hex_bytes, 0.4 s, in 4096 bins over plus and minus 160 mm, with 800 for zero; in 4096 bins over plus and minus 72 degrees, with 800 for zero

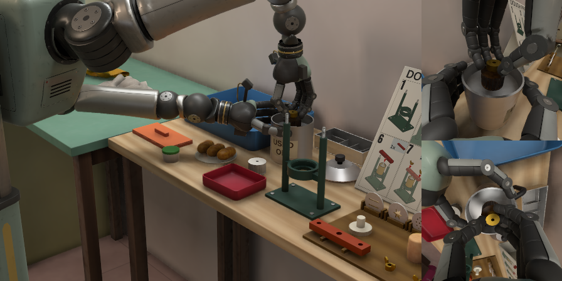R 193 606 1640, 6 100 4, 87 -7 49, 20, tips 0 -18 144, 23 12 145, 0 20 147, -23 11 145. L 183 641 1647, 97 13 -18, -19 1 -98, 102, tips 0 62 145, 23 -52 147, 0 -57 146, -23 -56 146. Base. Camera 1584, -1 38 92, 100 2 0

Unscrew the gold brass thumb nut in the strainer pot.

7ED8047FC7FA8652C4F538008008008007F48008007DF7F88007F2801800800800800800800502800800800800800800800800800800800800800800800
